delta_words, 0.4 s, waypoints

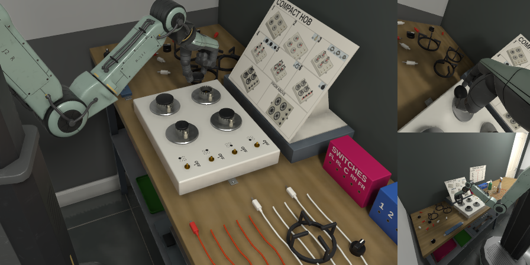R 0 634 1034, 0 100 2, 70 -1 72, 24, tips 19 25 148, 20 83 150, 8 54 76, -13 52 67. Base. Camera 1559, 0 64 77, 100 -1 0

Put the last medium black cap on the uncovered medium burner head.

R right 28 down 2 near 35 tipnear 1 cw 2 close 15t501509499i501490498m500499501r500500500 B500500500
